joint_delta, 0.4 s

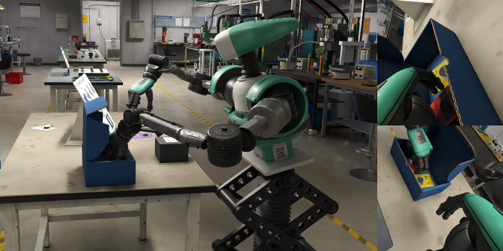R joints 63 83 -28 130 93 -73 12, 444 -233 170, 0 0 -100, 82 57 0, 63, tips 15 8 125, 24 86 126, 7 85 126, -10 40 66, -21 39 59. L joints 84 40 -72 100 73 -56 -28, 587 41 37, 34 8 -94, -20 98 1, 62, tips 16 -8 124, 24 -85 125, 6 -85 125, -10 -40 65, -22 -39 59. Torso joints 156. Base. Camera 705 1536 494, -24 -95 -20, -97 24 3

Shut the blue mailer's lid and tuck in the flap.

R500501500500500501500488t500505500i500493500m500493500r500500499l500500500 L534504529518530455513475t500487500i500514500m500514500r500500500l500500500 B500500500
